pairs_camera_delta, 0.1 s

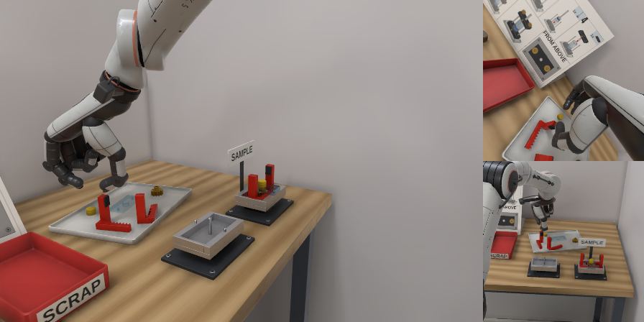R -280 51 620, 3 91 41, -99 -4 15, 19, tips 24 36 158, 25 92 157, 9 62 105, -14 57 94, -30 56 85. Camera 299, 0 -96 -28

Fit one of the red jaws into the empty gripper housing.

position x=+16 y=-4 z=-1 rotation rx=+10.5 ry=-0.3 rz=-1.6 grip=-3 thumb thumb_x=+0 thumb_y=+4 thumb_z=-3 index index_x=+0 index_y=+0 index_z=+0 middle middle_x=+0 middle_y=+0 middle_z=+0 ring ring_x=+0 ring_y=+0 ring_z=+0 little little_x=+0 little_y=+0 little_z=+0
